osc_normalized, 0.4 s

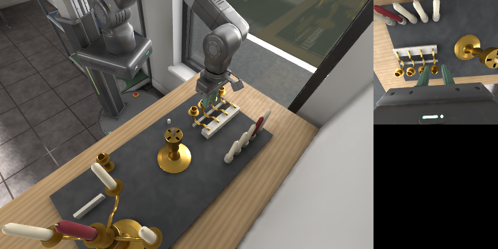R 593 -277 224, 0 0 -100, -45 -89 0, 30. Camera 649 -738 742, -16 54 -83, 94 33 4

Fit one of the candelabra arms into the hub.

[0.032, 0.063, -0.576, 0.000, 0.000, 0.000, 0.46]
